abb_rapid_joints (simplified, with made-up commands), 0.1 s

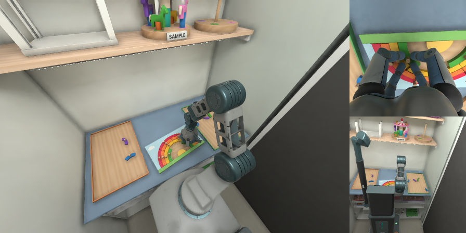R joints 84 -85 25 130 0 25 -50, 375 -159 43, 0 0 -100, 63 78 0, 26, tips 0 -22 157, 22 0 157, 0 23 157, -22 0 157. Torso joints 575. Base. Camera 12 127 788, 62 -30 -73, -44 -90 0
MoveAbsJ [84.2,-85.2,25.5,129.6,-0.2,24.9,-50.2], v10, fine, tool0;
g_MoveTo 26.1;
Set_thumb [0.0,-22.3,157.2];
Set_index [21.9,0.0,157.3];
Set_middle [0.0,22.7,157.1];
Set_ring [-21.6,0.0,157.2];
Set_torso [575.3];
Set_base [0.0,0.0,0.0];

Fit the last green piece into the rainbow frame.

MoveAbsJ [84.2,-84.3,22.7,129.2,-0.3,28.1,-50.4], v150, fine, tool0;
g_MoveTo 24.0;
Set_thumb [0.0,-22.1,157.4];
Set_index [22.6,0.0,157.0];
Set_middle [0.0,22.2,157.1];
Set_ring [-22.3,0.0,157.3];
